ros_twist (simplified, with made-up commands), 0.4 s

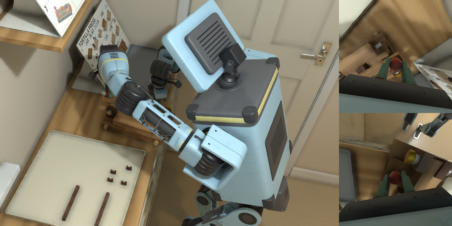R 399 -92 87, 1 0 -100, -63 78 -1, 31. L 595 -18 135, 1 0 -100, 78 -62 1, 31. Base. Camera -84 1152 1380, 22 -67 -71, -91 -41 10

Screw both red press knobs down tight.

right_twist: {linear: {x: 0.000, y: 0.000, z: 0.000}, angular: {x: 0.02, y: 0.00, z: -2.09}}
right_gripper: {position: 0.028}
left_twist: {linear: {x: 0.001, y: -0.001, z: 0.000}, angular: {x: 0.00, y: 0.00, z: -2.09}}
left_gripper: {position: 0.028}
cmd_vel: {linear: {x: 0.000, y: 0.000}, angular: {z: 0.000}}
